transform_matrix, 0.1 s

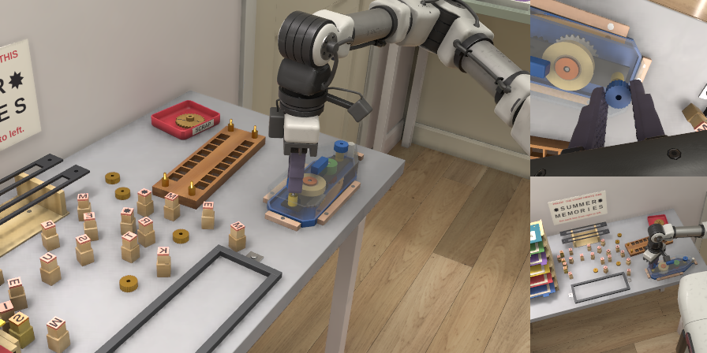R 575 211 69, 0 0 -100, -66 75 0, 23. Camera 60 888 602, 55 -65 -53, -74 -67 5
matrix: -0.749 -0.662 0.004 0.575 -0.663 0.749 -0.001 0.211 -0.003 -0.004 -1.000 0.069; gripper: 0.023

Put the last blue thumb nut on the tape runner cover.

matrix: -0.676 -0.737 0.004 0.576 -0.737 0.676 0.000 0.210 -0.003 -0.004 -1.000 0.067; gripper: 0.018
